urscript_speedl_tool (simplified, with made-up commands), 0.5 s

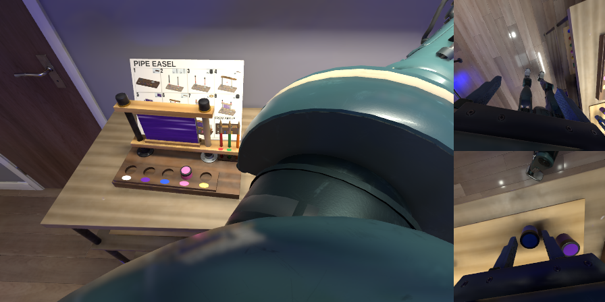R 223 546 310, 0 100 0, -100 0 2, 50. L -388 256 -33, 0 100 0, 56 0 83, 110. Base. Head -56 48. Camera 593, 0 75 67, 100 0 0

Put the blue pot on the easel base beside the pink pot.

right: speedl(in_tool([0.000, 0.000, 0.015, 0.00, 0.00, 0.00]), a=5)
right: rq_move(231)
left: speedl(in_tool([0.000, 0.000, 0.000, 0.00, 0.00, 0.00]), a=5)
left: rq_move(0)
set_base([0.000, 0.000, 0.000])
set_head([0.00, 0.00])
